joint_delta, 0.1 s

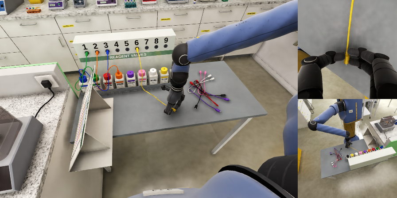R joints 104 50 -125 127 -65 -7 -144, 569 -280 826, -1 0 -100, 61 -79 0, 6, tips 0 -17 158, 15 9 160, -15 14 160. Torso joints 696. Base. Camera 131 -26 1507, 62 -16 -77, -25 -97 0

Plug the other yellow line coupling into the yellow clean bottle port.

R504501502502497504501494t500512494i500490494m500491495 B500500500
